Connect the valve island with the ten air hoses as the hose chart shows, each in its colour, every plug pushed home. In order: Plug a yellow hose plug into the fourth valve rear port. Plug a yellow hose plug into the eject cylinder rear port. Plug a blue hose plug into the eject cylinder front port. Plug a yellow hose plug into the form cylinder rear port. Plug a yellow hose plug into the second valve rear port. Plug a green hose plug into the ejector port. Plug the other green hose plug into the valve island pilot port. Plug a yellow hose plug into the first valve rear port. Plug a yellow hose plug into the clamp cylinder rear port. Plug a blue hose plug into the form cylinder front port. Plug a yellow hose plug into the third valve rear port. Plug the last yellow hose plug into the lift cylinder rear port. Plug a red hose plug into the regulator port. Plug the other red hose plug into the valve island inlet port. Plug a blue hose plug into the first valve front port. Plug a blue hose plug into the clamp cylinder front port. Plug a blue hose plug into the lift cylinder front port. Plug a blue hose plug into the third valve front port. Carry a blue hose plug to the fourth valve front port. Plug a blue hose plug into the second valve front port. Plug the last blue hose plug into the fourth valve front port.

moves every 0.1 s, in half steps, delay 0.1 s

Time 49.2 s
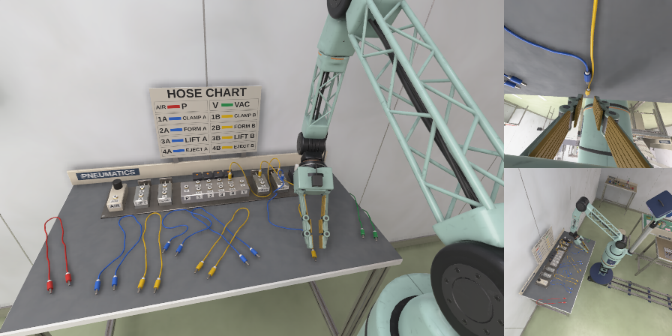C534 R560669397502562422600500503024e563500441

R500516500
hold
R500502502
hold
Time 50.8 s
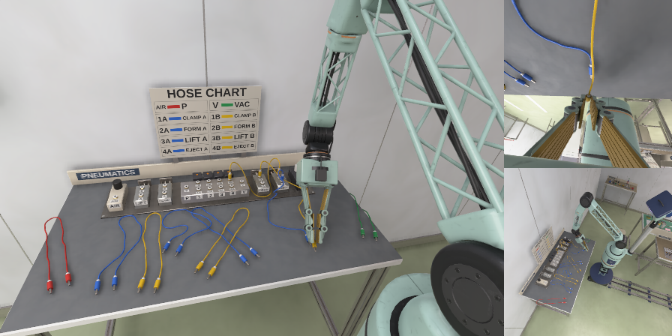C534 R559660398497575434600503499012e565484431

R467440525530500505500
R458446531532498505500
R448454539534498506500
R438466545536496506500
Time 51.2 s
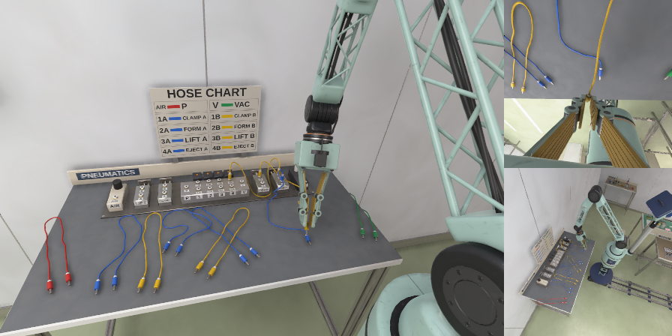C534 R551648404495589454600506500012e565462411

R430476551536494506500
R425482556536494506500
R420486561537494509500
R415490564537494509500
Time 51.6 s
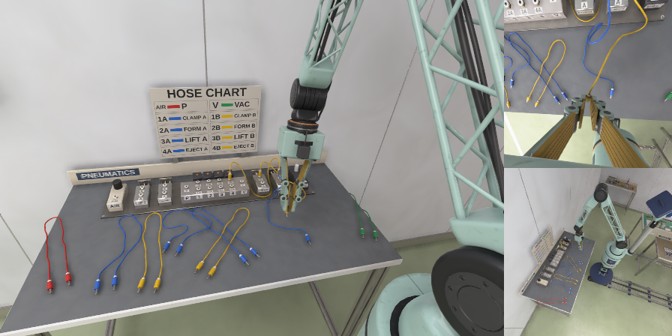C534 R535642415493597478599509507012e557451396

R415490564537496509500
R413488564537496509500
R415486564537494511500
R413486564537496509500
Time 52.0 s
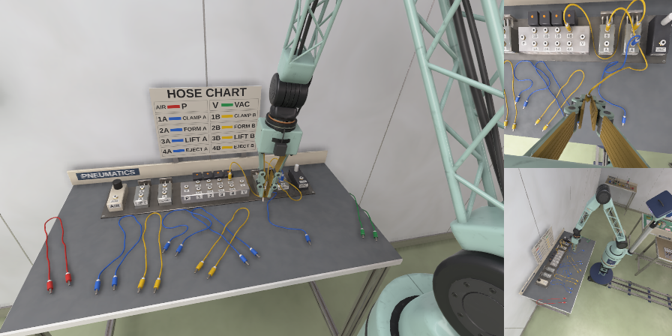C534 R516640429489599503598510514012e548448387

R413488566535496508500
R411486565535496508500
R412484568536498506500
R406476566534500506500
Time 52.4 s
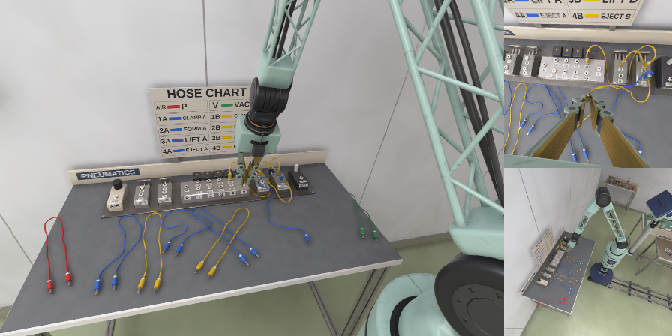C534 R498639443483595526597511520012e539449383

R409484565534498504500
R410494567534498504500
R413508564532500503500
R418530559531500501500
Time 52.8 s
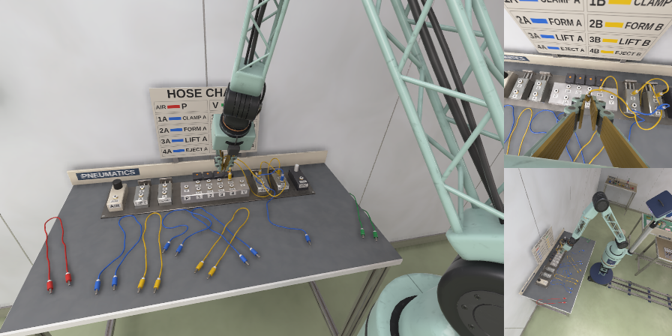C534 R479636456481587546597509523012e526453381

R433552550529500499500
R455570533526502496500
R477570517519502496500
R492552506511500496500
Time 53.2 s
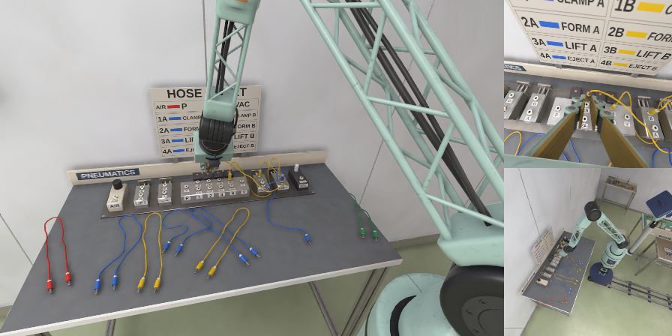C534 R466648465484578561597502523012e508468386

R500532500
R502518499500500498500
R502512500
hold
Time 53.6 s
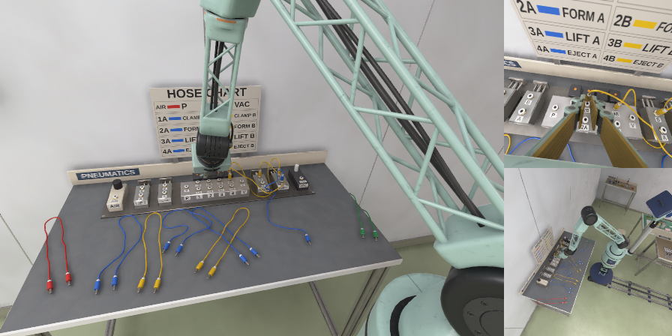C534 R465654466485576564597500523012e502476389

hold
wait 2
R500508500
R500516502
R500520502
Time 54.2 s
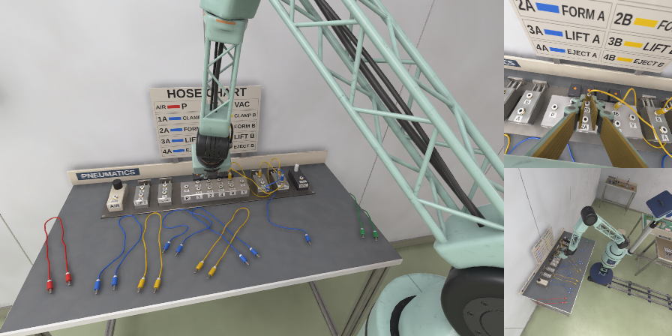C534 R466655466485576563597500523012e501477390

R500518500
R500512498
hold
hold
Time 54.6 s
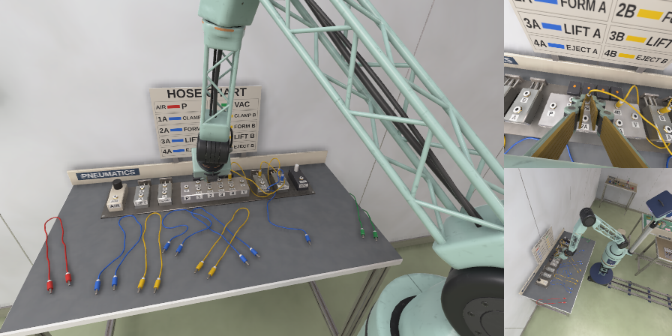C534 R466658466485576564597500523012e499480391

hold
R500508500
R500516500
R500520500
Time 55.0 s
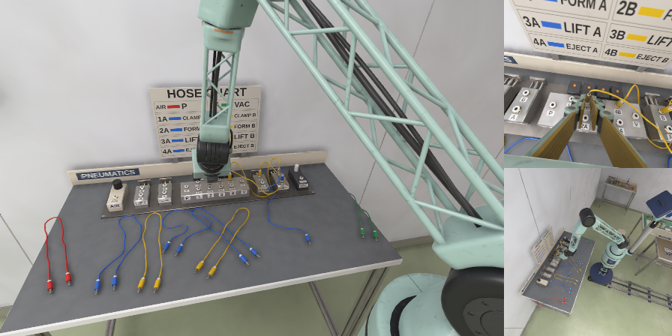C534 R466659466485576564597500523012e499480392

R500520500
R500520500
R500512500
R500506500
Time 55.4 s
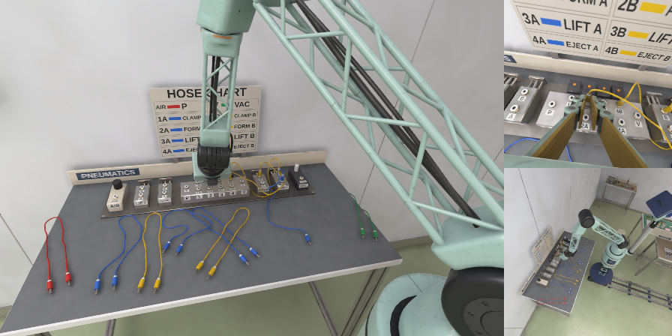C534 R466661466485574565597500523012e498483393

R500500500
R500498500
hold
hold
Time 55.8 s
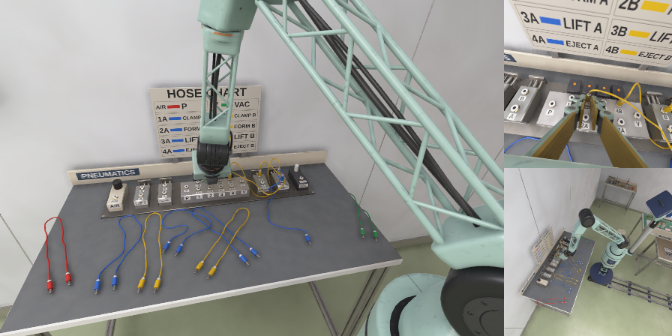C534 R466660466485576563597500523012e498482393

R500500500500500498514
R500500500500500498509
hold
hold
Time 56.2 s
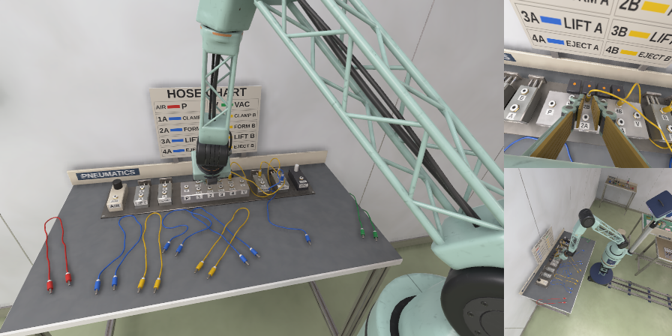C534 R466660466486576564597499523025e498482392

R502490492
R505474479500498502500
R507448469497496503500
R506426466491494504500
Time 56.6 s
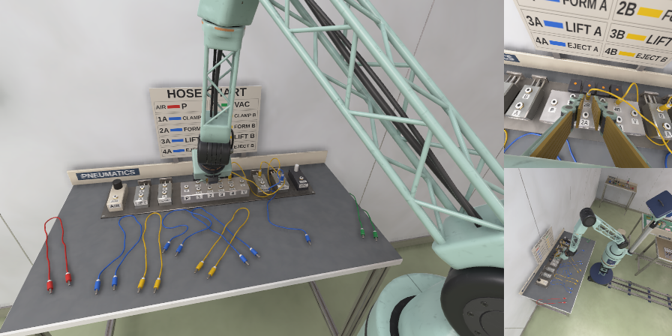C534 R466656463484576563597500524021e499479391

R507410471486494505500
R507400477486494509500
R523410481484496508500
R550430479481498504500
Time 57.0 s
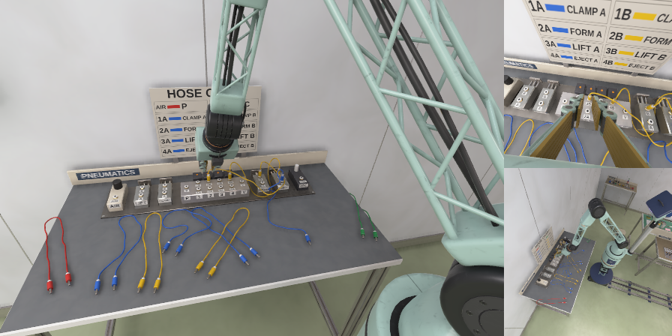C534 R468637457478579556596507528021e513461381

R575458479480500499500
R593490479476502498500
R601512481472504496524
R605520482471506493500
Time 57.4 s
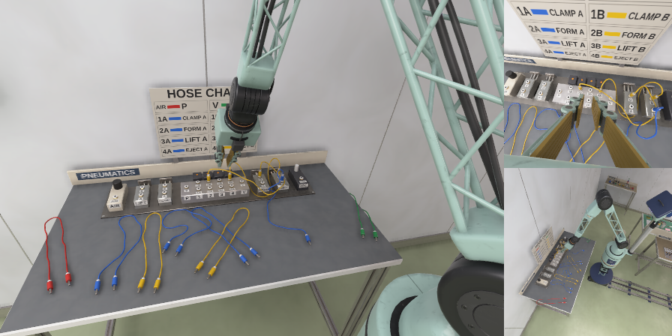C534 R485630452478587544596511526021e531449377

R604520477473506494500
R606522478473506494500
R608526476472508496500
R611528475470508495500
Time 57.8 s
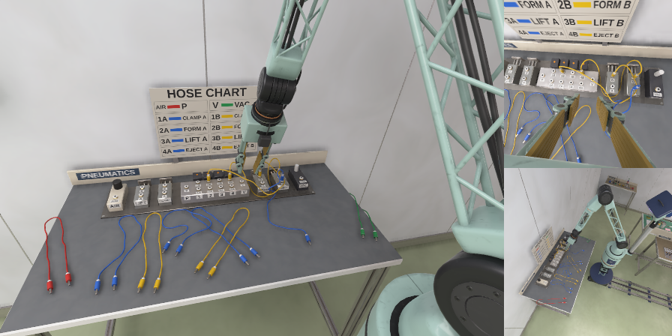C534 R504632449483594529597511520045e544446381

R613530475471508493500
R612528477471510493500
R608524476471510493500
R606520476471508493500
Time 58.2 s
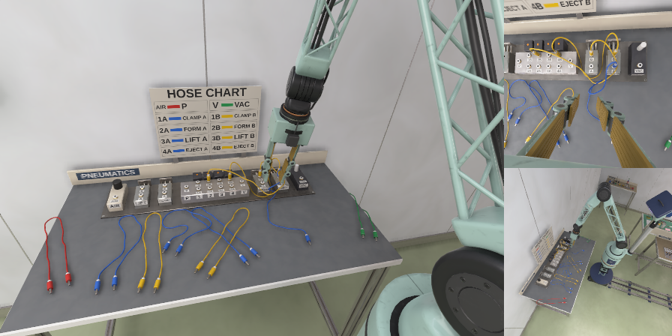C534 R530638444487599509599512511045e557447389

R604520477471508493500
R604520479471510493500
R604520479471510493500
R604520479470510495500
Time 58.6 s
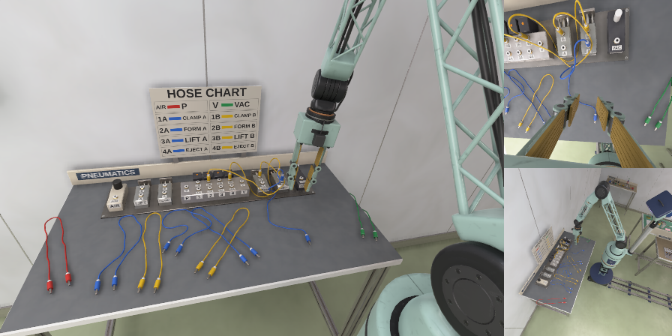C534 R553642439489599489599512501045e570450399

R604518477470510495500
R604518479470510495500
R602518479468510495500
R604520479468508495500
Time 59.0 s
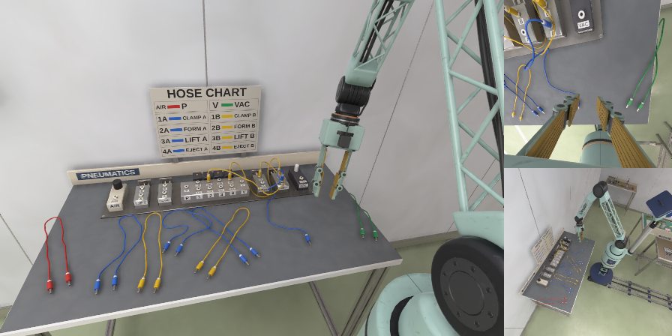C534 R575645434488594469599510491045e585457409

R604520479470508495500
R602518477470508497500
R602518477470508497500
R604520479470506497500
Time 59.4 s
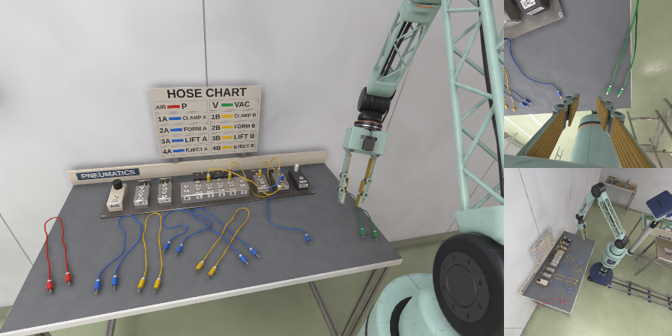C534 R597649430485586450598507482045e602468420

R599528480470506497500
R593542481470504497500
R574552484469500499500
R544554490474496498500
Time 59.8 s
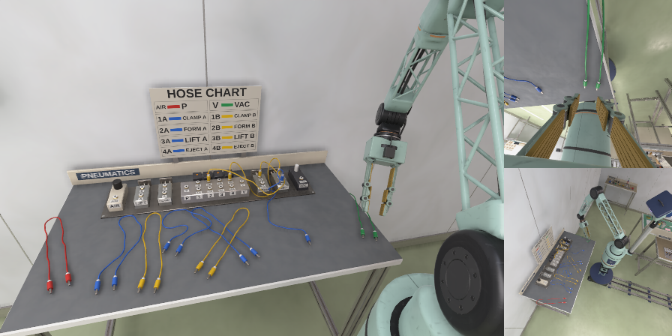C534 R618656426481573434597503476045e620484431

R518546494482494498500
R505530497490494498500
R502516499497496497500
R500506500
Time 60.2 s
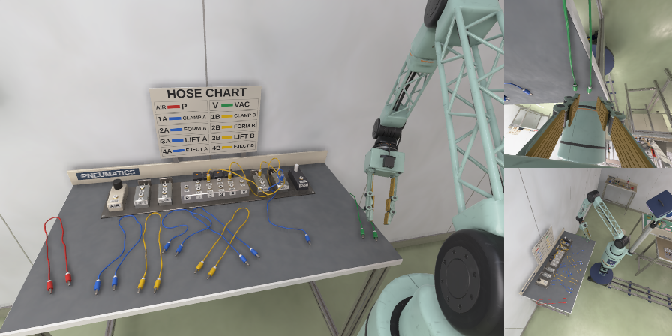C534 R622664425483564425598501478045e625501441

R500500500500498498500
hold
hold
R499516487500500500478
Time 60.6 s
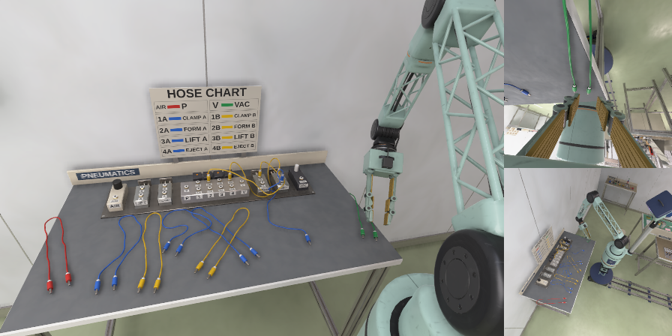C534 R622664425484564425598500479045e624502441

R496532474500502500500
R495538476
R497532485
R499522494
